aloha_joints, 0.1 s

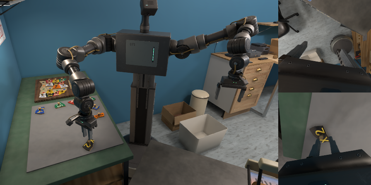R joints 89 19 -111 73 -70 6 -12, 598 -205 59, -1 0 -100, -39 -92 0, 30. L joints -12 118 6 120 -69 19 129, 360 523 256, 0 0 -100, 0 -100 0, 110. Torso joints 792. Base. Camera 1286 155 718, -88 -12 -46, -16 99 4
[-0.217, 2.058, 0.104, 2.103, -1.202, 0.336, 2.246, 1.00, 1.558, 0.336, -1.935, 1.276, -1.216, 0.098, -0.215, 0.27, 0.792, 0.000, 0.000, 0.000]

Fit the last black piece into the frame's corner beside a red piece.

[-0.216, 2.058, 0.103, 2.103, -1.203, 0.337, 2.245, 1.00, 1.552, 0.298, -1.944, 1.214, -1.211, 0.116, -0.249, 0.27, 0.792, 0.000, 0.000, 0.000]
